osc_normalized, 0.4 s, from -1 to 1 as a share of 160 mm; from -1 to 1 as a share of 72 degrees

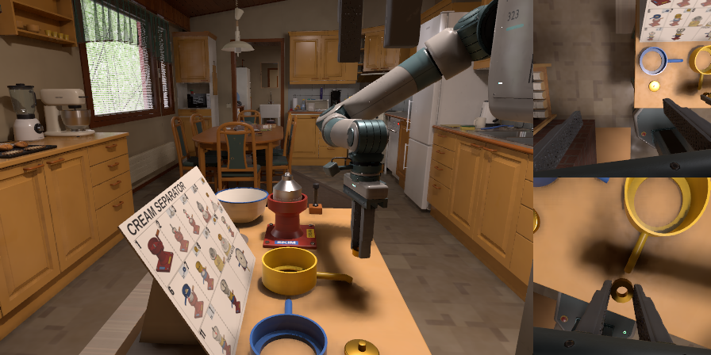R 418 -57 97, 0 0 -100, 10 -99 0, 34. L 554 322 494, 0 0 -100, 0 -100 0, 128. Base. Camera 674 667 449, -6 -97 -24, -100 6 -1

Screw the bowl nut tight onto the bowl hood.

[0.211, -0.473, 0.248, -0.004, 0.003, -0.016, 0.99, 0.000, -0.002, 0.000, 0.000, 0.000, 0.000, -1.00, 0.000, 0.000, 0.000]
